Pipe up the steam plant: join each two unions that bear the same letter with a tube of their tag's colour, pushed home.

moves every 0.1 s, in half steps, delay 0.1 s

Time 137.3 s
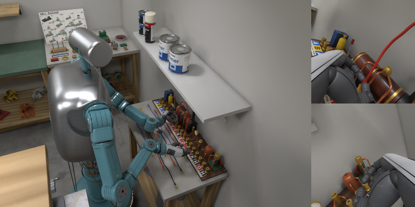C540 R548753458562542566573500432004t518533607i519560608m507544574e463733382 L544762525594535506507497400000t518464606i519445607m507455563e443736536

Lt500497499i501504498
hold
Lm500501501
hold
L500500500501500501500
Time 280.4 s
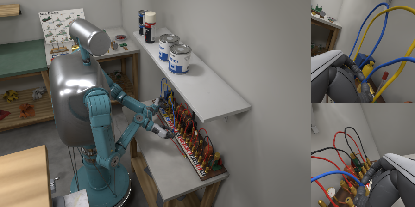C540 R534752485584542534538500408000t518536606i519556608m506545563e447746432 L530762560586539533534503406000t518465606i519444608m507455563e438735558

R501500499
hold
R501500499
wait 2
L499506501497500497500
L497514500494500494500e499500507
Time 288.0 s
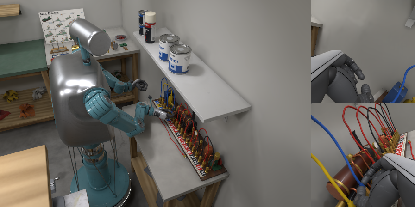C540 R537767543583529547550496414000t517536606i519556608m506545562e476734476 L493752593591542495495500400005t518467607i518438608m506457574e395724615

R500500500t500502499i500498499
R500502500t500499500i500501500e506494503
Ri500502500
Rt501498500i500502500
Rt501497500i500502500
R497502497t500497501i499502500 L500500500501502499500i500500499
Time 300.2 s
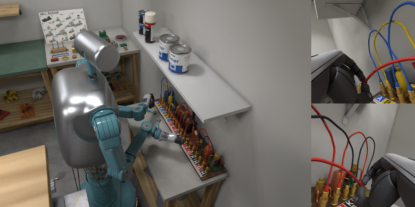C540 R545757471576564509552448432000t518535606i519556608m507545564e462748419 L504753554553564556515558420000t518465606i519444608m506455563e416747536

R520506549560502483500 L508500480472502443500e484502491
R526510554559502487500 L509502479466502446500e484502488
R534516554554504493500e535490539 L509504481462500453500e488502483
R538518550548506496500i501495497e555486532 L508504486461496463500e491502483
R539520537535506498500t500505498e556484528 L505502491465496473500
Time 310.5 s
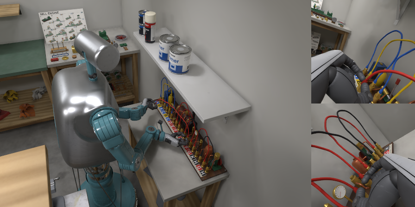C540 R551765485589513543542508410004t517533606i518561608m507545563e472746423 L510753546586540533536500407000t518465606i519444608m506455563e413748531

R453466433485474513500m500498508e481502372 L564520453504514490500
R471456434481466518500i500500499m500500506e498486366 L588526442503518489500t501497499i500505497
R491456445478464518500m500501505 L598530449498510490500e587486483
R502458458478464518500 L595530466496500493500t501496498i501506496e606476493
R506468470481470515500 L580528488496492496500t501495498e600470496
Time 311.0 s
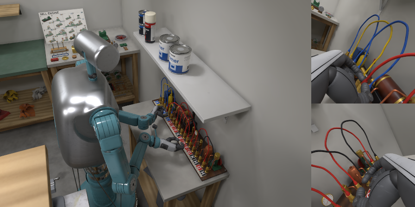C540 R544756470570535562566502425004t518533606i518561608m507544573e473742391 L532760534591531526528498404000t518465606i519445608m506455563e432745527

R507478481485478510500 L558522503496488499500t501494497i502507495e580468491
R504488490 L528512505496490499500t501493497i502508495e546480492
L509504503497496500500t501492497m500500499
R500500500500500500500 Lt500494498
L500500500t500497499i500505497
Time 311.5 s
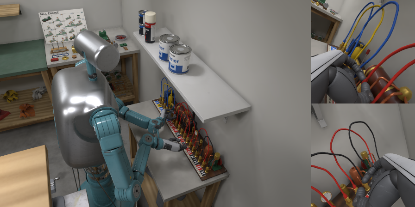C540 R544753467562542566573500432004t518533606i518561608m507544574e476738384 L540762534590531532534496406000t519464606i520445608m506455563e443740526

Lt500498499i500504497
L500502500m500500501
L500506500504500504500t500497499
L500512500509500508500i500504498e509496505
L500512500e512494508
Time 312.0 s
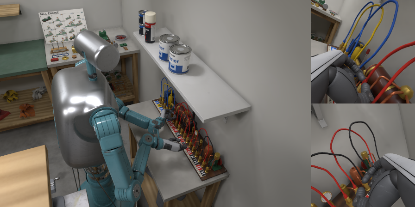C540 R544753467562542566573500432004t518533606i518561608m507544574e476738384 L540764534589533532534499406000t518465607i519445607m506455563e444740526

L500512503e507496510
L500508500e506496508
L500510500e507496507
L500518500t500495498i501505497e507496504
R500502500 L499526499t499494498i501506497e507496501
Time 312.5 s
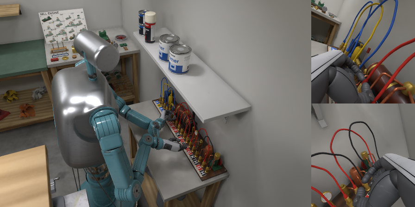C540 R544753467562542566573500432004t518533606i518561608m507544574e476738384 L540765534589532533535501406000t519465606i519445607m506455563e446739528

L498536496t499493497i501507496e507496498
L497544494t499492496i501507497m500500499e507498496
L497546494t499492496i501508497
L504504501500500500500t499492496
hold
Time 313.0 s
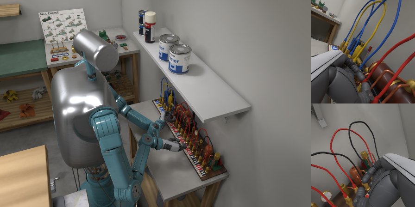C540 R544753467562542566573500432004t518533606i518561608m507544574e476738384 L540767534589532533535501406000t519464606i519444607m506455562e447738529

hold
hold
hold
L503498500
L501500499t501497498i501504498e507494504
Lt500501500i500499500
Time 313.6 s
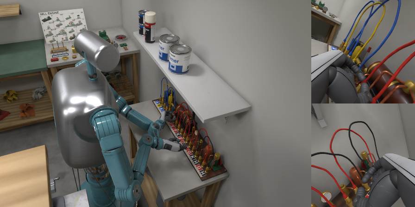C540 R544753467562542566573500432004t518533606i518561608m507544574e476738384 L540766534589530534535501406000t517464606i519444608m506455562e448738529

hold
R500502500 Lt500502500i499498500
L499500501t501503500i500497500
R496500499 L483494498t501504501i500497500e489506514
R490498496 L463488495t501504501i500497500
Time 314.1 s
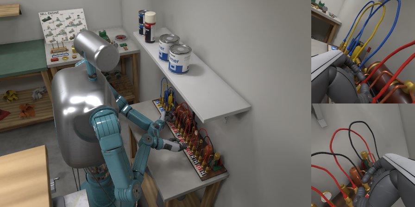C540 R544753467562542566573500432004t518533606i518561608m507544574e476738384 L540766534589530533535501406003t517466606i518442608m506455562e447738530

R486496495499498501500 L436482500499508504500t500501500i499497500m500501503
R483496492 L417474509500516506500t500499500m500501506
R479496491 L403466521499524507500i500499500m500500507
R474496489 L399460531499528507500m500500506
R473494488501502499500 L396456540499530507500t500499500m500501505
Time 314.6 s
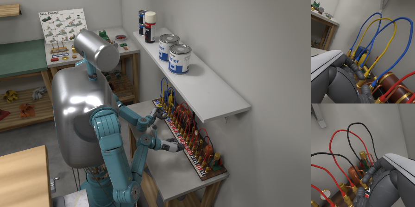C540 R540752466561543567574501432004t518533606i518561608m507544574e473737381 L520759536592534521522501402006t518468607i518439608m506456568e425743550

R471494489 L398456544497528506500m500501504
R471496489 L408456548499524507500m500500503e409450604
R473498491 L421458549499520507500e425436597
R480498492 L440466543500516506500
R486498495 L458476532499512504500m500500501
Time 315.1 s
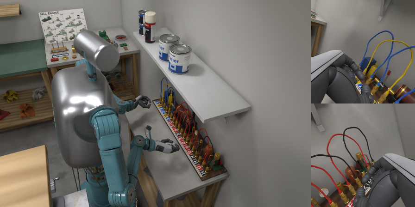C540 R532751463562542566573501432004t518533606i518561608m507544574e469736378 L496748547591541499499500400005t518467607i518439608m506456573e402730576

R493498496 L478486518500506503500
hold
hold
hold
hold
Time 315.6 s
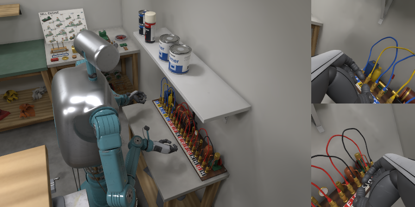C540 R531751462562542566573501432004t518533606i518561608m507544574e469736378 L492746550591542496495500400004t518467607i518439608m506456574e399726579

hold
R499500501
hold
hold
hold
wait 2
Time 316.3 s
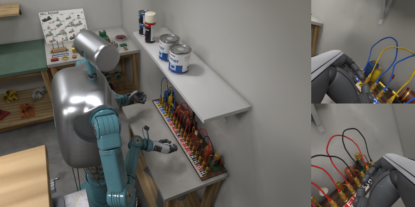C540 R531751462562542566573501432004t518533606i518561608m507544574e468736378 L492746550591542496495500400004t518467607i518439608m506456574e400726579

hold
hold
hold
hold
hold
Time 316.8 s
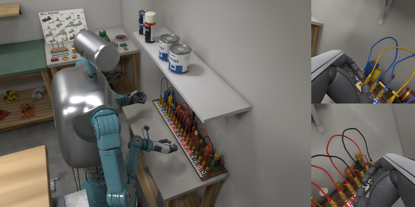C540 R531751462562542566573501432004t518533606i518561608m507544574e468736378 L492746550591542496495500400004t518467607i518439608m506456574e400726579

done
